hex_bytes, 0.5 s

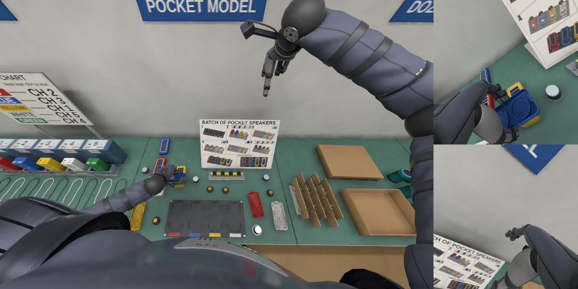R 169 280 462, 0 100 0, 19 0 98, 96, tips 15 -12 123, 23 106 124, 6 106 125, -10 40 66, -21 39 60. L -224 712 293, 0 100 0, 8 0 -100, 53, tips 15 -12 124, 24 -80 125, 6 -80 125, -10 -43 56, -22 -41 51. Base. Camera 802, 0 81 58, 100 0 0

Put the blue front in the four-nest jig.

800800800800800800000800800800800800800800800800800800800800800800904A2F85980280F35D9B7800800800800800800800800800800800800800800800800800800
